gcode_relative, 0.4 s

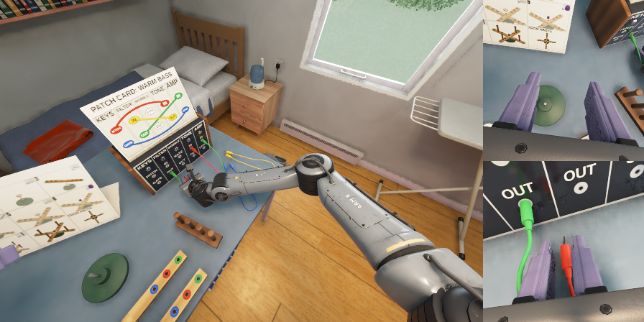R 677 -7 26, 81 19 -55, 23 -97 0, 22. L 459 328 355, 64 -8 -77, -12 -99 1, 50. Base. Camera 224 -36 687, 51 -29 -81, -49 -87 0

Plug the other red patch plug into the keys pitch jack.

T1 G91 G1 X-0.2 Y-0.2 Z-7.5 A0.0 B0.0 C0.0 S0.0
